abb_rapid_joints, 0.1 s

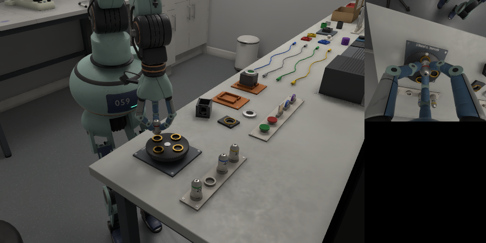R joints 6 22 112 1 39 -102, 437 -47 87, 0 0 -100, -10 99 0, 19, tips 0 -17 146, 16 9 146, -15 9 145. Torso joints 282. Base. Camera 1077 -341 529, -73 43 -53, 50 86 0
MoveAbsJ [5.8,22.1,111.8,0.9,38.5,-102.4], vmax, fine, tool0;
g_MoveTo 19.0;
Set_thumb [0.0,-17.0,145.5];
Set_index [15.6,9.1,145.6];
Set_middle [-15.1,8.7,145.4];
Set_torso [281.5];
Set_base [0.0,0.0,0.0];

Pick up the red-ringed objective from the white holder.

MoveAbsJ [5.8,22.4,111.9,0.9,38.1,-102.3], vmax, fine, tool0;
g_MoveTo 4.1;
Set_thumb [0.0,-4.9,139.6];
Set_index [-0.5,-0.8,136.6];
Set_middle [0.8,0.5,136.4];
Set_base [-0.2,0.0,0.0];
